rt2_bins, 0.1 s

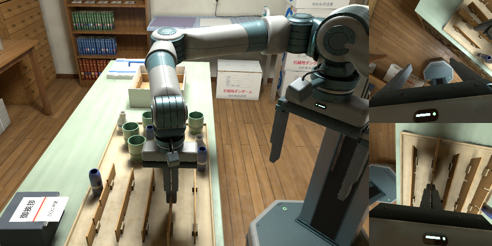R 653 -213 50, 0 0 -100, 72 -70 0, 3. L 550 67 257, 0 0 -100, 0 -100 0, 128. Base. Camera 1013 223 632, -58 -62 -53, -73 68 0

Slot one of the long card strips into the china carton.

0 128 128 133 128 128 128 255 128 128 128 128 128 128 0 128 128 128
